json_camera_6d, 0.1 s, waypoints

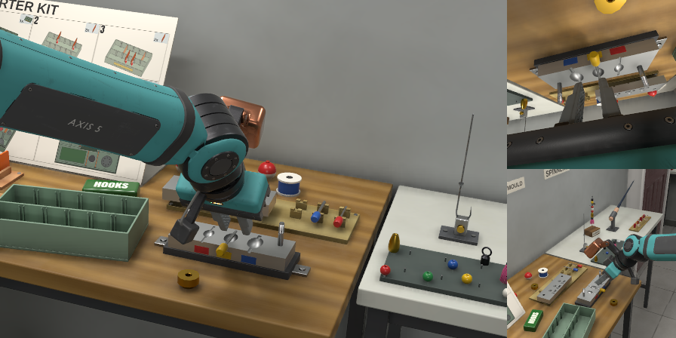R -25 76 1145, 14 50 86, -95 -17 26, 22. Camera 581, 6 -92 -39
{"arm": {"position": [-0.025, 0.076, 1.145], "rotation": [-0.274, 0.851, -0.449, -0.951, -0.169, 0.260], "gripper": 0.022}}

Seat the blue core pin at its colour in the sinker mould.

{"arm": {"position": [0.023, 0.051, 1.183], "rotation": [-0.275, 0.858, -0.433, -0.950, -0.174, 0.259], "gripper": 0.022}}
